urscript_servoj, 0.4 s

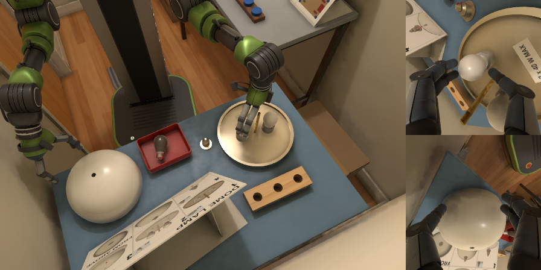R joints 0 -5 107 -11 -61 -143, 520 -213 82, 13 20 -97, -86 51 -1, 99, tips 0 -59 146, 12 58 147, -12 58 147. L joints 24 7 95 -5 -103 -64, 523 349 77, 44 -36 -82, -63 52 -57, 54, tips 0 36 145, 12 -36 147, -12 -34 146. Torso joints 659. Base. Camera 933 168 868, -46 5 -89, 20 98 -5
servoj([0.0009, -0.0817, 1.8652, -0.2002, -1.0689, -2.4932]) # right
rq_move(54) # right
set_thumb([0.000, -0.059, 0.146]) # right
set_index([0.012, 0.058, 0.147]) # right
set_middle([-0.012, 0.058, 0.147]) # right
servoj([0.4177, 0.1135, 1.6505, -0.0836, -1.8001, -1.1234]) # left
rq_move(146) # left
set_thumb([0.000, 0.036, 0.145]) # left
set_index([0.012, -0.036, 0.147]) # left
set_middle([-0.012, -0.034, 0.146]) # left
set_torso([0.659])
set_base([0.000, 0.000, 0.0000])

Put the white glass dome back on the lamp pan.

servoj([0.0011, -0.0766, 1.9184, -0.1943, -1.1257, -2.5062]) # right
rq_move(55) # right
servoj([0.4741, 0.0989, 1.7525, -0.0614, -1.8819, -1.1721]) # left
rq_move(145) # left
set_middle([-0.012, -0.035, 0.146]) # left
set_base([0.000, 0.000, -0.0003])
